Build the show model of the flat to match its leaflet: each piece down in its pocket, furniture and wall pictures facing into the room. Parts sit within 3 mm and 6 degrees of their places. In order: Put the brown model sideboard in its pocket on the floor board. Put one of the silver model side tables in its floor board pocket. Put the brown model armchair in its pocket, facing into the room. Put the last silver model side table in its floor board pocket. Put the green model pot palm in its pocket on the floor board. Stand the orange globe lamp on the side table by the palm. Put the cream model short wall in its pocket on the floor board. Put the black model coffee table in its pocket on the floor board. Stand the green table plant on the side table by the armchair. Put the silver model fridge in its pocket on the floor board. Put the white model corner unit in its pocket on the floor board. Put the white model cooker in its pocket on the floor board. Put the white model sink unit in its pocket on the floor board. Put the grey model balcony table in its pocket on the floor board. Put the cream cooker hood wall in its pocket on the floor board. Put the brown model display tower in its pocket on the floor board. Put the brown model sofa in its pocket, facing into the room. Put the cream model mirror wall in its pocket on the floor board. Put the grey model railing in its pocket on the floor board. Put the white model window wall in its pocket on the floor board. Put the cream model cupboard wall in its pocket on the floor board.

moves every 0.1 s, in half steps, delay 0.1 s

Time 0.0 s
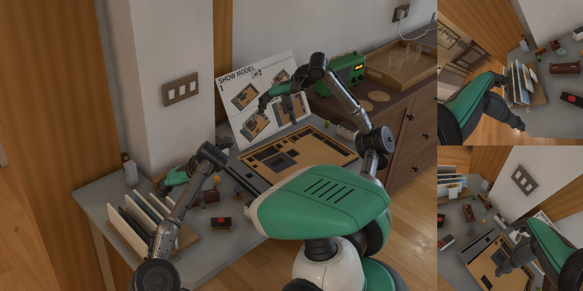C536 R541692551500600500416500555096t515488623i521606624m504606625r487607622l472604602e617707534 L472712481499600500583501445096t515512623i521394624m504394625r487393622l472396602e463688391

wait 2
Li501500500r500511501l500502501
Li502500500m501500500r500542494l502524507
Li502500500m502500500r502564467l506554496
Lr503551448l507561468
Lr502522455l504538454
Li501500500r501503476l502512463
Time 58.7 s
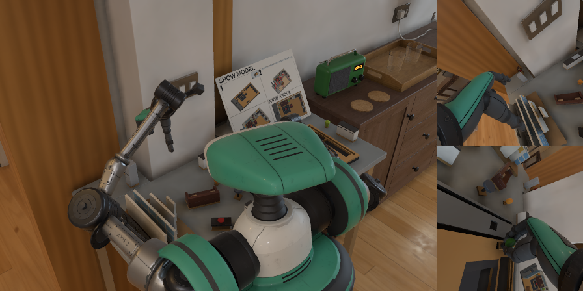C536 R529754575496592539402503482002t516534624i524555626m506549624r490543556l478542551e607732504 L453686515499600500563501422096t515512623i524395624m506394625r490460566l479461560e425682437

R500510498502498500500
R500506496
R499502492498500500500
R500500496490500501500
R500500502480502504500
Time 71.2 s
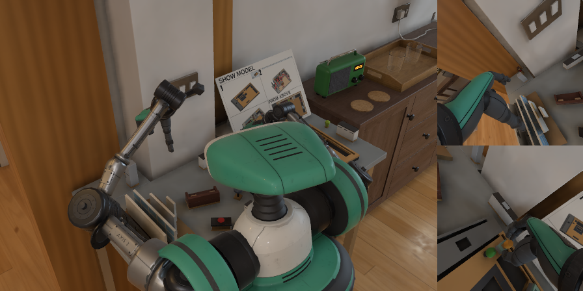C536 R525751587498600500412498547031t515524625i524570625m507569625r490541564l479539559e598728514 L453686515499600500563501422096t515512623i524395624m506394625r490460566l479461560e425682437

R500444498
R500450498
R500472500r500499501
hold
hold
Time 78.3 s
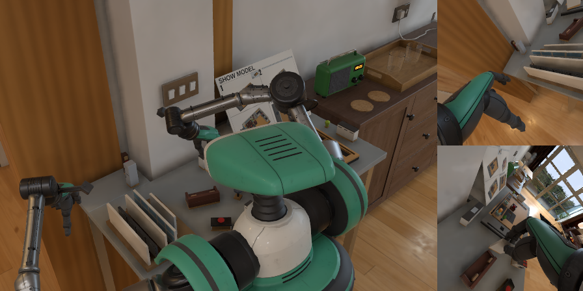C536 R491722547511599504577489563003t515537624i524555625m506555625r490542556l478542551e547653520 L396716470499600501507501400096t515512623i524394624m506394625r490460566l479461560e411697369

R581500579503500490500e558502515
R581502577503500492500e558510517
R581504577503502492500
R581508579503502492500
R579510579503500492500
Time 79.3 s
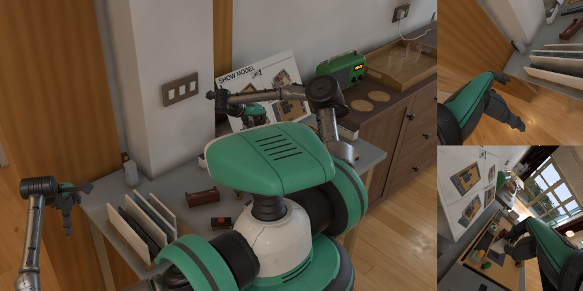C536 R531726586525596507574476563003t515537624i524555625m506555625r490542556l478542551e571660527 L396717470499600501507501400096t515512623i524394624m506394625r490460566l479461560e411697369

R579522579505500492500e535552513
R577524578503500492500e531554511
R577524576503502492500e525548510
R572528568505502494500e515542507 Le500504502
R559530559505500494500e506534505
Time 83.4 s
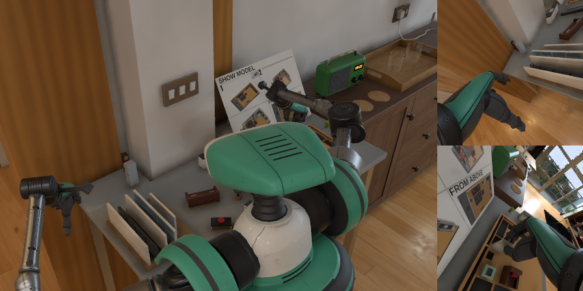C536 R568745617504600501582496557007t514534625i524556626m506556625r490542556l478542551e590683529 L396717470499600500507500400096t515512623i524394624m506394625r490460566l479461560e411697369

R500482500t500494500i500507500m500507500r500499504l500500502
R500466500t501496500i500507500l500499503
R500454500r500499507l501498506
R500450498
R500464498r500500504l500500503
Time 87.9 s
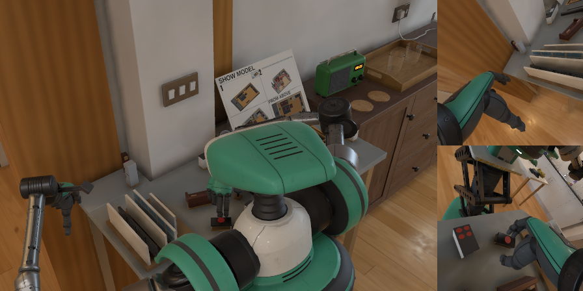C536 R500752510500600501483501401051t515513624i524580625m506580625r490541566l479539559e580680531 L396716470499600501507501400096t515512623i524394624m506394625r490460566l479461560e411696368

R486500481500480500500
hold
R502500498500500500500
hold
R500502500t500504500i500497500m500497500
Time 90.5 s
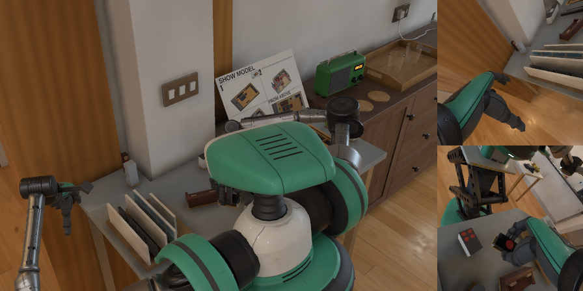C536 R506744518501600502459502409028t515523624i523567625m506567625r490541558l479540553e594680527 L396716470499600500507501400096t515512623i524394624m506394625r490460566l479461560e411696368

R546486568504564496500r499501499l500501499
R546488568504564496500
R546490570502564496500
R546492570502564496500r500501499l500501499
R546496570501564494500
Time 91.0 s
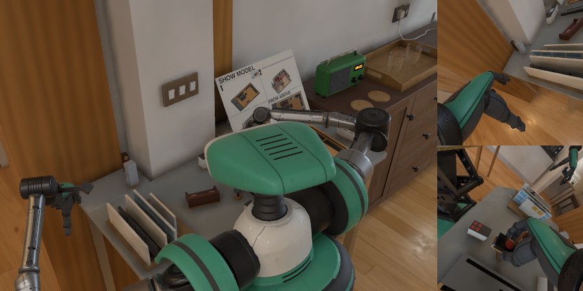C536 R516741534505600501419505441028t515523624i523567625m506567625r490542557l478541552e608684520 L396717470499600500507501400096t515512623i524394624m506394625r490460566l479461560e411696368

R546500570501564494500
R548502570500566496500
R548504570500566496500
R548506570500564496500
R546508570500564496500
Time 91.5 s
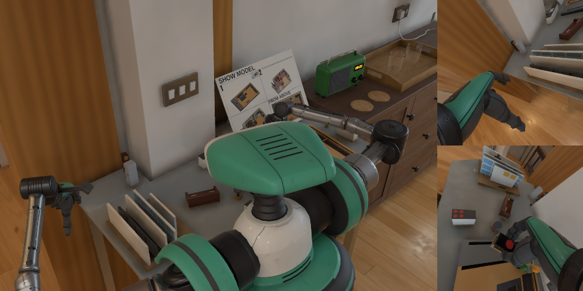C536 R529741553509600497400508495028t515523624i523567625m506567625r490543556l478542551e618689512 L396717470499600500507501400096t515512623i524394624m506394625r490460566l479461560e411696368

R546512570498564496500
R548514570498564496500e509512487
R548518570498564496500e505510492
R548520568498564498500e502508498
R544522562498558498500e498500498
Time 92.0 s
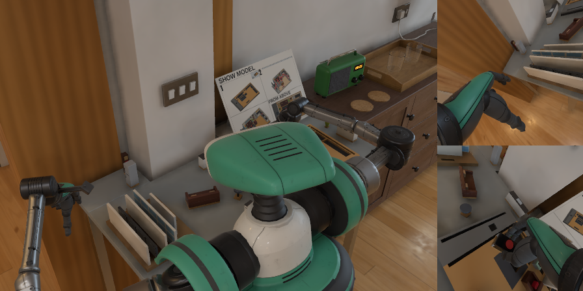C536 R541744570507599489414512549028t515523624i523567625m506567625r490543556l478542551e621692509 L396717470499600500507500400096t515512623i524394624m506394625r490460566l479461560e411697369

R539526555498550498500e496500504
R528528542500538498500
R519532528500526498500
R509520515500514498500
hold
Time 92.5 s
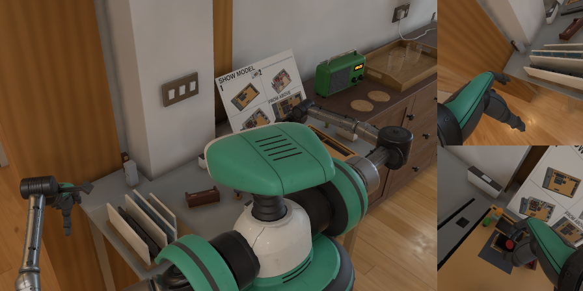C536 R549751583503599485439514578028t515523624i523567625m506567625r490543556l478542551e620692510 L396717470499600500507500400096t515512623i524394624m506394625r490460566l479461560e411697369

hold
hold
hold
R500510498502500500500
R498520498504500498500
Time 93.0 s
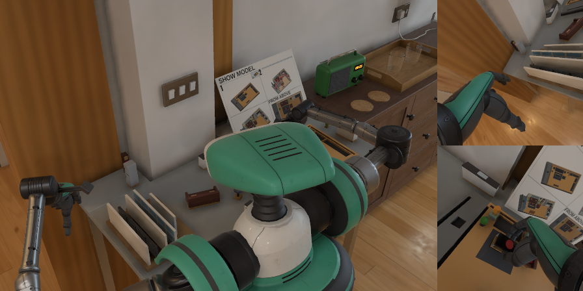C536 R550752584503599485441514580028t515523624i523567625m506567625r490543556l478542551e620691510 L396716470499600500507500400096t515512623i524394624m506394625r490460566l479461560e411697369

R500522498
R500514502
R503506506
R503502510504500500500
R502504504514502503500
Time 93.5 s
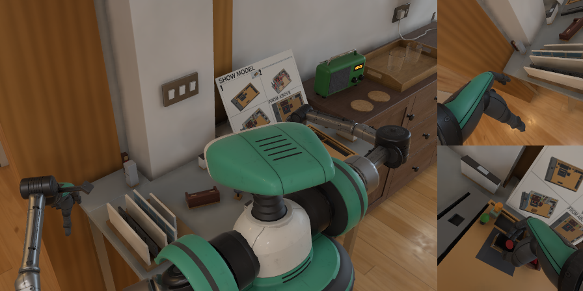C536 R550756584504599487441513580028t515523624i523567625m506567625r490543556l478542551e620692510 L396717470499600500507500400096t515512623i524394624m506394625r490460566l479461560e411697369

R503508494526502504500
R503510492526502504500i500495499
R501508494518500504500
R499508494
R499506494500500500500
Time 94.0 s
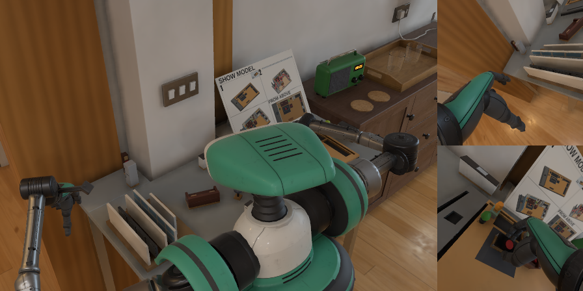C536 R550758583501600503442498581028t516523624i524566625m506566625r490543556l478542551e624694505 L396716470499600500507501400096t515512623i524394624m506394625r490460566l479461560e411697369

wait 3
R500502500t500508499i499497499m500497499
Rt500499500i500499500m500499500
Ri500501500m500501500
R500498500t500498500i500502500m500502500
R500484498t500498500i500503500m500502500
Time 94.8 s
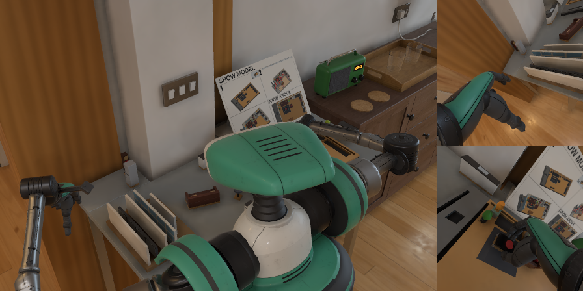C536 R550758583501600503442499581031t515522624i524567626m506567626r490543556l478542551e624694505 L396716470499600500507501400096t515512623i524394624m506394625r490460566l479461560e411697369

R500466498t500497500i500503500m500503500
R500450500t500494500i500508500m500508500r500500503l501498502e503506492
R500448500t500497500r500499504l500499502e502508496
R500464500r500498507l500499504
Rl500499503
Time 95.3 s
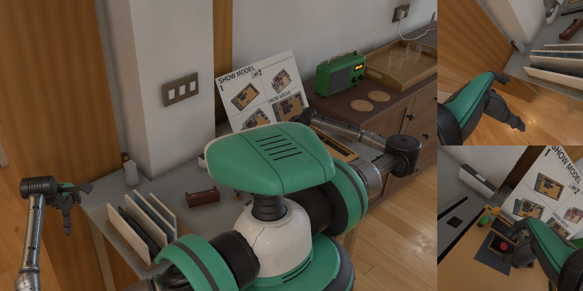C536 R550750583501600503442498581043t515517624i524575626m506575625r490542558l478541552e625695504 L396716470499600500507501400096t515512623i524394624m506394625r490460566l479461560e411697369

Rr500500504l501497504
Rr500500502l501498503
R500496500r500500502l501499503
R500482500r500500502
R500468500r500500502
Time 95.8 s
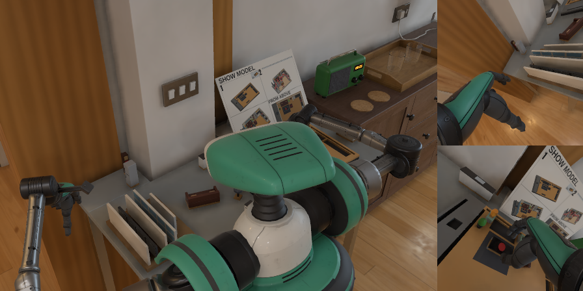C536 R550748583502600502442499581045t515517624i524577626m506577625r490541564l479538558e625695504 L396717470499600500507500400096t515512623i524394624m506394625r490460566l479461560e411697369

R498452500l500501501
R500444500
R500442500498500502500
R500448500496498502500
R500468500
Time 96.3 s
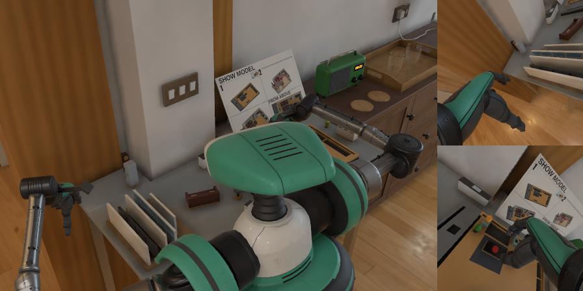C536 R550735583501600502442499582045t515517624i524577626m506577625r490541566l479539559e625694504 L396716470499600500507500400096t515512623i524394624m506394625r490460566l479461560e411697369

R500488500498500500500
hold
hold
hold
B500495500
B500485500
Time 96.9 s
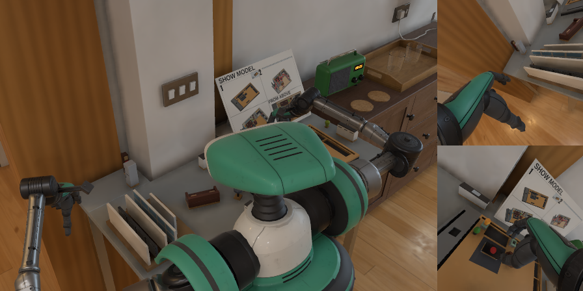C536 R550733583500600501442500581045t515517624i524577626m506577625r490541566l479539559e624694504 L396717470499600500507500400096t515512623i524394624m506394625r490460566l479461560e411697369

B500474500
B500464499
B500455499
B500448500
B500443500
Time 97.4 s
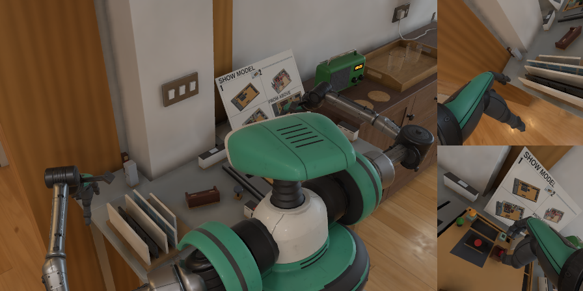C536 R563733594500600501442500581045t515517624i524577626m506577625r490541566l479539559e636694513 L409717481499600501507501400096t515512623i524394624m506394625r490460566l479461560e422697378

B500440500
B500439500
B500440500
B500443499
B500449499
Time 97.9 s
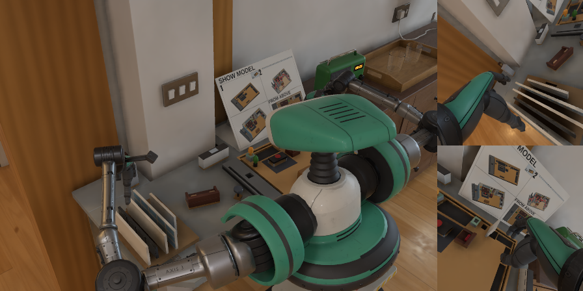C536 R587733613500600501442500581045t515517624i524577626m506577625r490541566l479539559e659694532 L433716501499600500507500400096t515512623i524394624m506394625r490460566l479461560e445697397

B500456500
B500465500
B500475500
B500486499
hold
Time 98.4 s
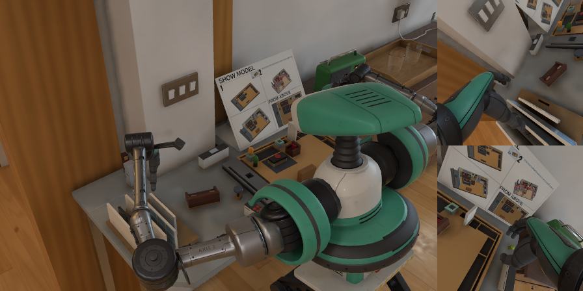C536 R602733625500600501442500581045t515517624i524577626m506577625r490541566l479539559e675694545 L447716513499600500507500400096t515512623i524394624m506394625r490460566l479461560e461697410

hold
hold
hold
hold
R508514517500510500500t500503500i500497500m500497500
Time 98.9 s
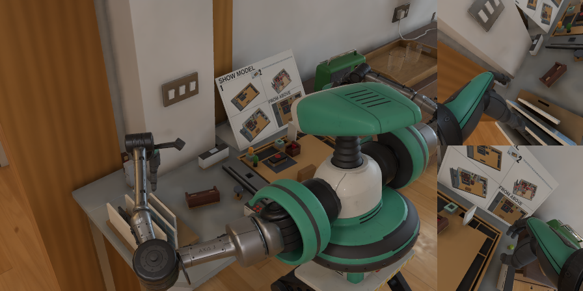C536 R602733625500600501442500582045t515517624i524577626m506577625r490541566l479539559e676694546 L447717513499600500507501400096t515512623i524394624m506394625r490460566l479461560e462697411

R513530535500520500500t500504500i500498500r500500499
R519548553500532500500t500502500i500498500r500499500
R524556564500538500500t500504499i500497499m500498499
R528560568500540500500t499500500i500499500m500500499
R526556566502538500500t500499500m500501500
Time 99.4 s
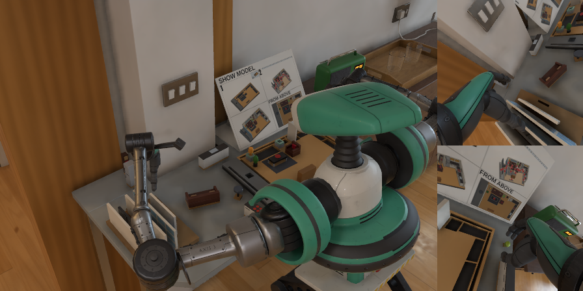C536 R606743636500600500462500593037t515521624i524573625m506573625r490540566l479539559e673692550 L447717513499600500507500400096t515512623i524394624m506394625r490460566l479461560e462697411

R521546554502534500500m500501500
R516534541502526500500t500499500m500500501
R510520523502514500500
hold
hold
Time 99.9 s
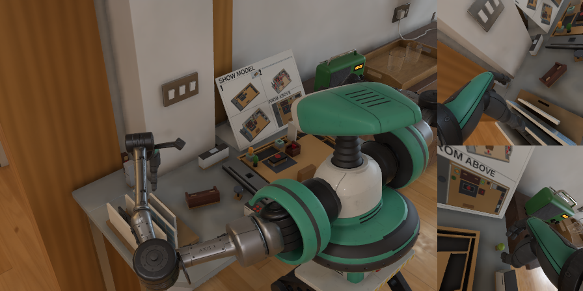C536 R610752647500600500483500599039t515519624i524574626m506574626r490540566l479539559e667689556 L447717513499600500507500400096t515512623i524394624m506394625r490460566l479461560e462697411

hold
R498518496t500503500i500497500m500497500
R498538496500498498500t500505500i500494500m500494500
R500546496
R500536500t500504500i500494500m500494500
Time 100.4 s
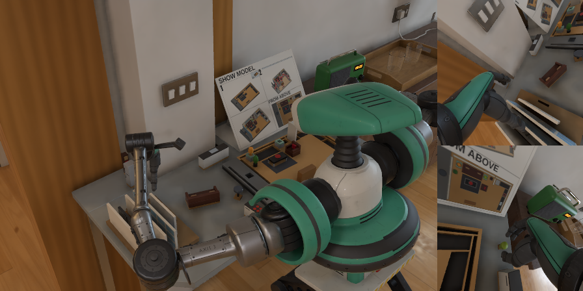C536 R610757646501600501482500598032t515523624i524570626m506570626r490540566l479539559e666689557 L447717513499600500507500400096t515512623i524394624m506394625r490460566l479461560e462697411

R500520498t500503500i500494500m500494500
R500506498t500503500i500494500m500494500
Rt500504500i500494500m500494500
R500500500t500504500i500494500m500494500
Rt500504500i500494500m500494500
